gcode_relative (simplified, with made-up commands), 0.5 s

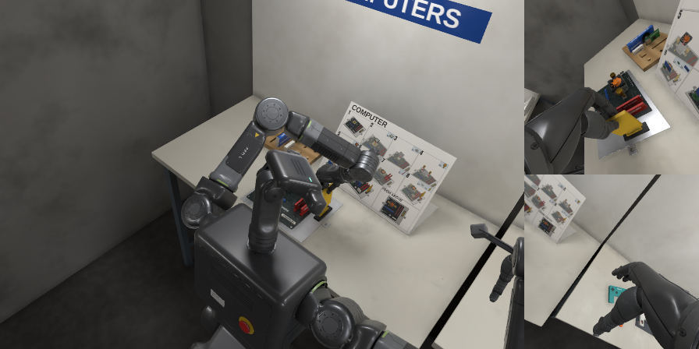R 341 -444 334, 0 0 -100, 100 0 0, 96, tips 15 -12 123, 21 106 124, 4 106 125, -13 107 122, -28 104 102. L 467 101 130, 2 6 -100, 5 -100 -6, 0, tips 14 -40 124, 24 -54 126, 6 -55 125, -10 -43 56, -22 -42 51. Base. Camera -379 -394 1110, 53 49 -69, 69 -73 1

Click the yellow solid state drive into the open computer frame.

T2 G91 G1 X-0.4 Y0.3 Z-9.1
